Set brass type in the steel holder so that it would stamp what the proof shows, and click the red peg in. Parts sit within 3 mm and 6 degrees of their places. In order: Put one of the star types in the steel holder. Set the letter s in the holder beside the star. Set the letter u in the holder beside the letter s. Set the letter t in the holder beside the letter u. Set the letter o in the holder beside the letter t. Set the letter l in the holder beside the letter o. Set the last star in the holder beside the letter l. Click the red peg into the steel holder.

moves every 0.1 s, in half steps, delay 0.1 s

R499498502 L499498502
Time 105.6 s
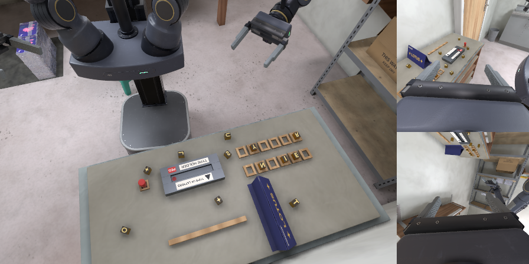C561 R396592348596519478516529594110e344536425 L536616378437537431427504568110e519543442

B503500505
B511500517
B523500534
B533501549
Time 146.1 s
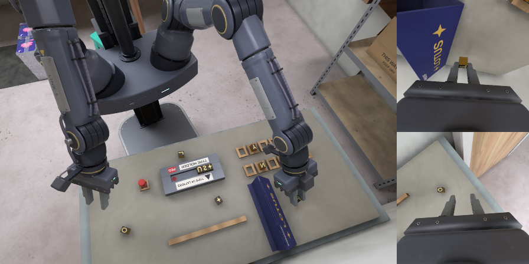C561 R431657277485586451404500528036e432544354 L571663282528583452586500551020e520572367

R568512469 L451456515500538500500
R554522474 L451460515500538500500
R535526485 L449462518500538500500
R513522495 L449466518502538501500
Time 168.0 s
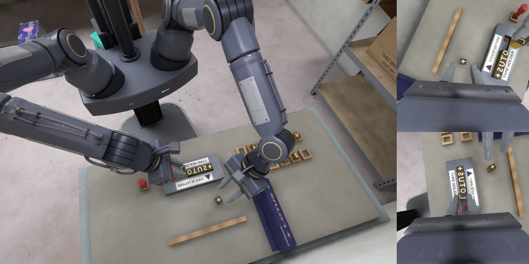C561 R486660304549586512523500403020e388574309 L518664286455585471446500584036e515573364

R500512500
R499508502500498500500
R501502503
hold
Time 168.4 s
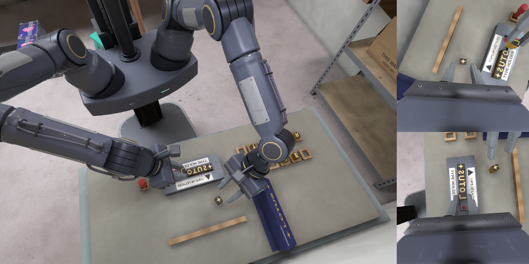C561 R486662303549586514529500404020e388578307 L518664286455585471446500584036e515573364

hold
hold
R499510502 L488520496
R499520502500502500500 L478538490
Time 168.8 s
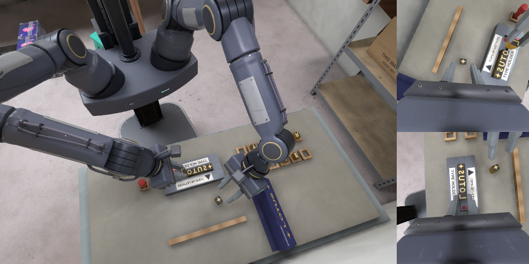C561 R486663303548586514529500404020e388578307 L518664286456585471446500584036e515573364

R499522502 L476542488
R501518503 L482532490499498502500
R502514504 L486522495
R503510502 L492510497
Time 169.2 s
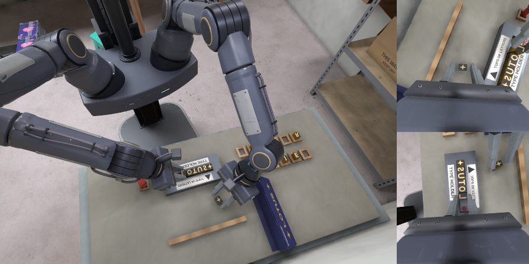C561 R486667304548586514528500404020e389580306 L514672284455584471445500584036e514578361

R503506502 L497502501
R502504504
R501504503
R501504503
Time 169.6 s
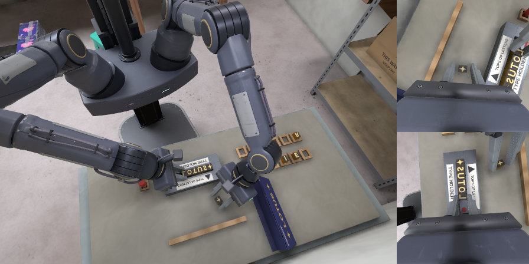C561 R487669304548586514528500404020e390581305 L513673283455584471445500584036e514579360

hold
hold
R501500503500500500516 L499500502500500500464
hold
L499498502
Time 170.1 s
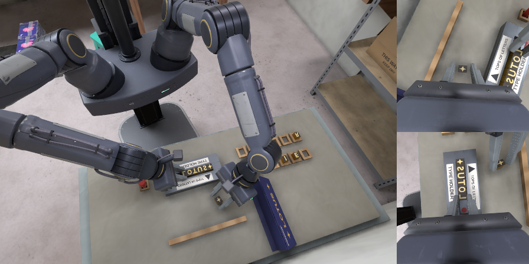C561 R487669304548586514528500404020e390581305 L513673283455584471445500584036e514579360

hold
hold
hold
R499484502
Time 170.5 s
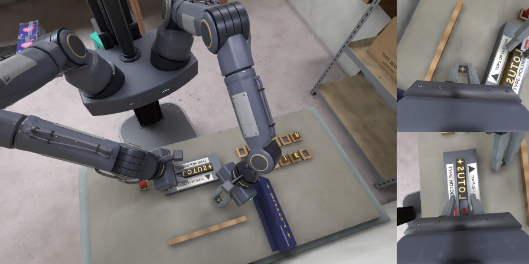C561 R487670304548586514528500404036e391581305 L513673283455584471445500584020e513579360

R497460501
R493452500498510503500
R490464500498524506500
R489478502499534509500
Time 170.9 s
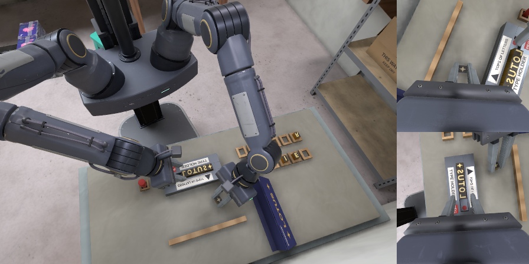C561 R486663303548587511523500403036e389576307 L513673283455584471445500584020e513579360

R489486502499536512500
R490490500499536512500
R491490499499538509500
R490490500500538510500
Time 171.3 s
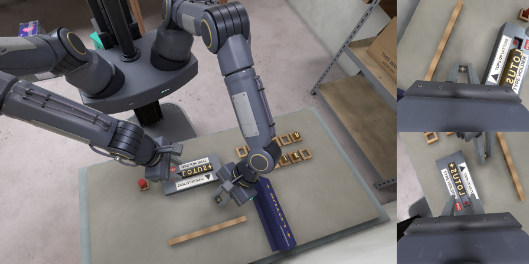C561 R484660303542591499497500400036e394564315 L513673283455584471445500584020e513579360

R490490500500538510500
R487494501502536511500
R487494501503536509500e524480521
R487492501503536509500e522486518
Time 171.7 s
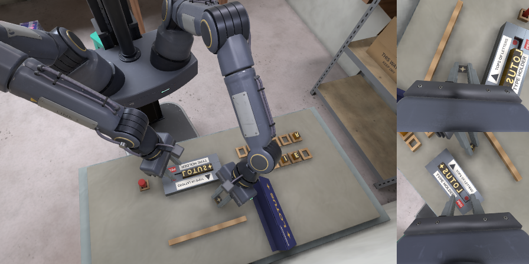C561 R482659303534593489469500405036e401555322 L513673283455584471445500584020e513579360

R487492501503538509500
R488494499506538509500
R488494499506538509500
R487496501506536509500
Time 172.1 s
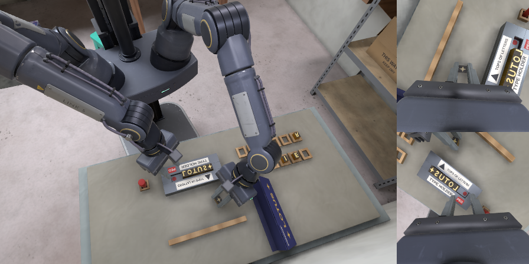C561 R479657302524596484444500417036e405552327 L513673283455584471445500584020e513579360

R487496501507536507500
R486496500507538507500
R486496500507538507500
R487494501508536506500
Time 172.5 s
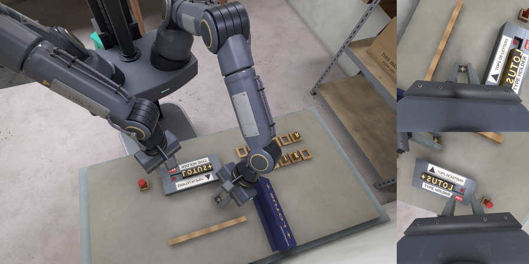C561 R477657302514598484424500435036e409551329 L513673283455584471445500584020e513579360

R488496499508536506500
R487496501508538506500
R487496501509538504500
R486496500509536504500
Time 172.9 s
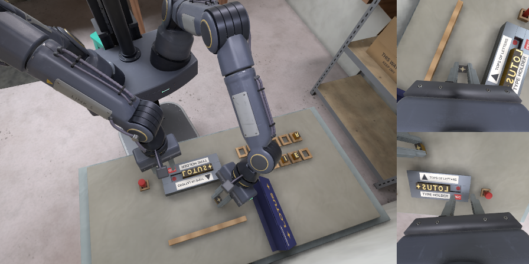C561 R474656302506599488409500459036e412550330 L513673283455584471445500584020e513579360

R487498498509536504500
R487498501510536502500
R487498501509536501500
R486498500509538501500
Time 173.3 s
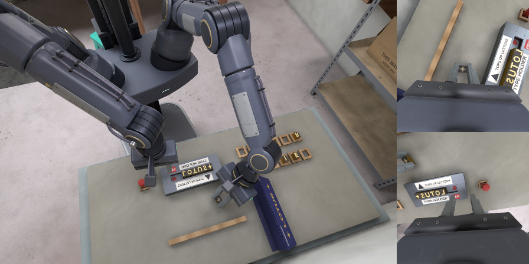C561 R472656302501600494401500484036e413551330 L513673283455584471445500584020e513579360

R486498500510538500500
R487498498510536500500
R487498498510536500500
R486498500510536500500
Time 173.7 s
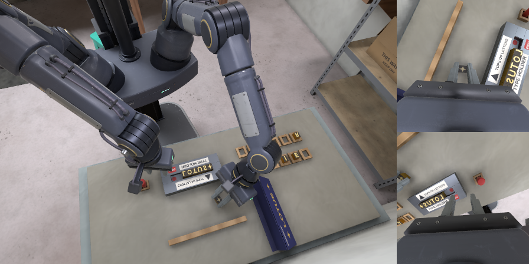C561 R469655301500600501401500512036e412551330 L513673283455584471445500584020e513579360

R487498501509536497500
R487498501509538497500e484504491
R486500500509538497500
R486500500509538494500
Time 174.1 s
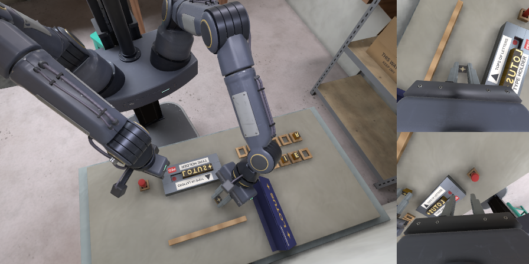C561 R466655301503600508408500539036e410551329 L513673283455584471445500584020e513579360

R487498501509536494500
R487498501509536494500
R486498500507536493500
R486500500507538493500 L501486503
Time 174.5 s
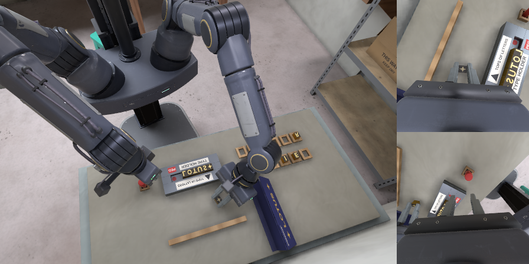C561 R463655300510599513422500562036e406550329 L513673283455584471445500584020e513579360

R487498501507538493500 L499464502
R487498501506536492500 L486444510500504500500e480466511
R486500500506536492500 L461432524500512500500
R486500500506538492500 L437440539500518500500
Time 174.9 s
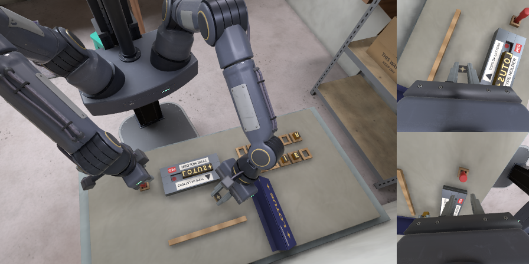C561 R461656300520597514442500581036e402549330 L511665285454584472447500585020e512575361

R487498501506536492500 L421462547501522498500
R487498501504536491500 L411482551500524500500
R486498500502538490500 L408494553500524500500
R486500500502538490500 L419502551500520500500
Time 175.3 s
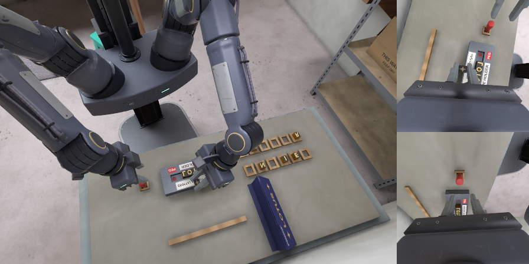C561 R458656300529595511466500594036e397547331 L494658294451585479461500592020e505563367

R488500499501536491500 L432506543500518500500
R488500499501536491500 L452512530500512500500
R488498499501536491500 L478516514
R487500501500538490500 L494516505
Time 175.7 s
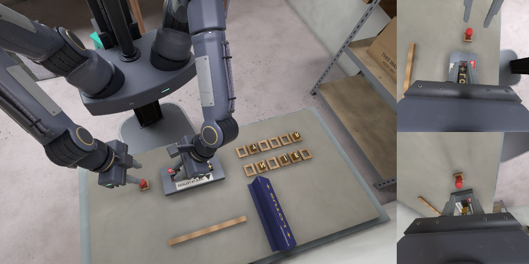C561 R455656299537593504489500599036e393545334 L482660301449585484471500596020e501559369

R487500501498538489500
R487500501500536490500 L501502503
R487500501500536490500
R487504501497534491500
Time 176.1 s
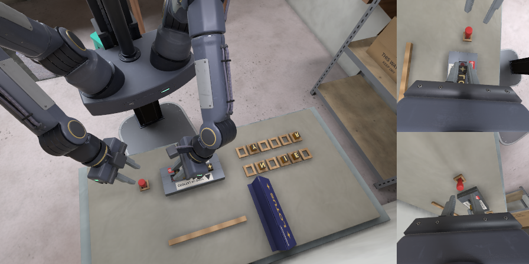C561 R452656299544589491520500598036e390543337 L481662302449585484471500596020e501560368

R487506501496530492500
R490508500497522493500
R494512501499510497500
R498514503500504500500
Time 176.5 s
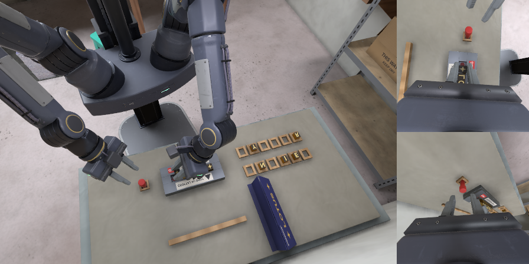C561 R450658299546587481539500592036e387543338 L481662302449585484471500596020e501560368

R499508502
R501502503
hold
hold
hold
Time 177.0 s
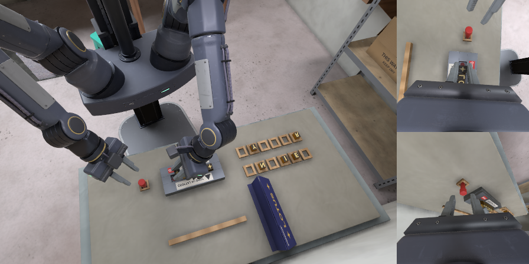C561 R450660299546587480540500592036e387544337 L481662302449585484471500596020e501560368

hold
R512518496 L499506502
R525538493 L499516502500502500500
R526542491 L500520500
R519532494 L502516501
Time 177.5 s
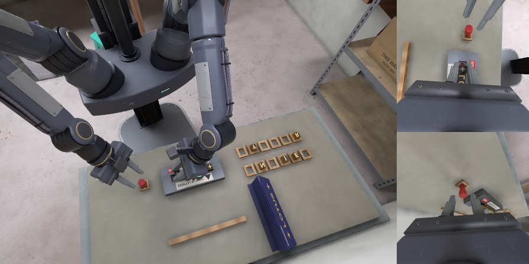C561 R453665297546587480540500592036e390547332 L481665302449585485472500596020e501561367

R511520498 L501512503
R506508502 L502510504
R502502501 L504508505
L505504503
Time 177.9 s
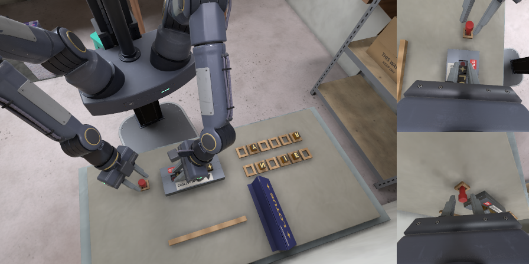C561 R455669296546587480540500592036e393551327 L481668302449585485472500596020e502563366

L503504502
L502504501
L501502503
hold
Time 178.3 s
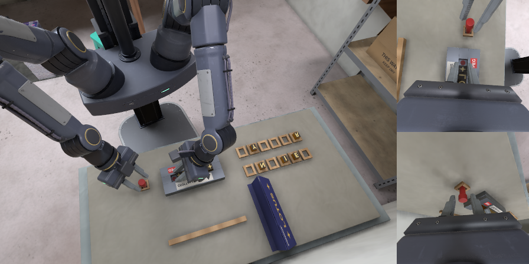C561 R455669296546587480540500592036e393551327 L482669302449585485472500596020e502564366

hold
hold
R501498503500500500464 L499498502500500500516
hold
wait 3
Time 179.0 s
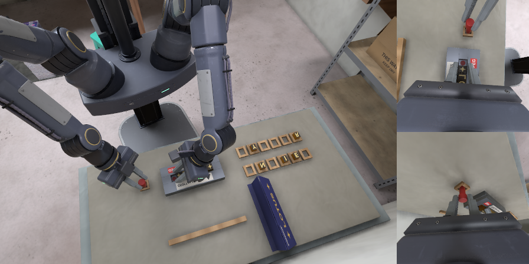C561 R455669297546587480540500592021e393551327 L481669302449585485472500596031e502564366

hold
R500494500 L502494501
R499476502 L502474504
R505454503 L504448508
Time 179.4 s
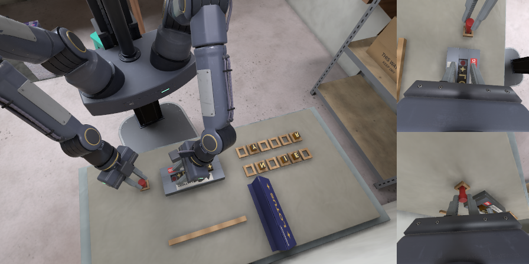C561 R455668296546587480540500592020e393551327 L482668302449585485472500596036e502563366

R526436508 L512422521
R552434512 L525408534
R576454516 L537406548
R588480520 L544416560
